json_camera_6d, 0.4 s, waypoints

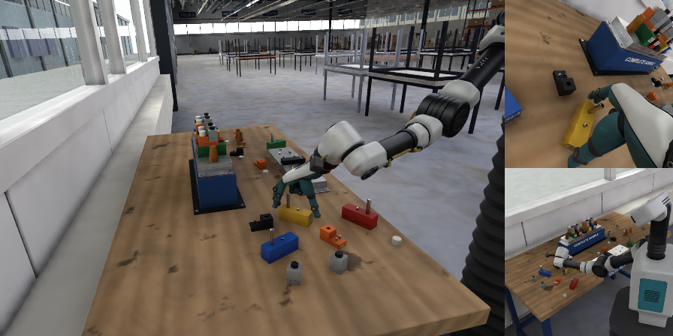R 115 105 821, 4 93 38, -84 -18 52, 96, tips 15 -11 123, 24 105 125, 6 105 125, -10 40 66, -21 39 59. Base. Camera 1327, -4 -93 -37
{"arm": {"position": [0.115, 0.105, 0.821], "rotation": [-0.546, 0.337, -0.767, -0.837, -0.176, 0.519], "gripper": 0.096, "thumb": [0.015, -0.011, 0.123], "index": [0.024, 0.105, 0.125], "middle": [0.006, 0.105, 0.125], "ring": [-0.010, 0.040, 0.066], "little": [-0.021, 0.039, 0.059]}, "base": [0.000, 0.000, 0.000]}

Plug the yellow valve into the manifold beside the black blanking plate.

{"arm": {"position": [0.115, 0.115, 0.825], "rotation": [-0.547, 0.334, -0.768, -0.836, -0.177, 0.519], "gripper": 0.096, "thumb": [0.015, -0.011, 0.123], "index": [0.024, 0.105, 0.124], "middle": [0.006, 0.105, 0.125], "ring": [-0.010, 0.041, 0.066], "little": [-0.021, 0.039, 0.059]}, "base": [0.000, 0.000, -0.001]}
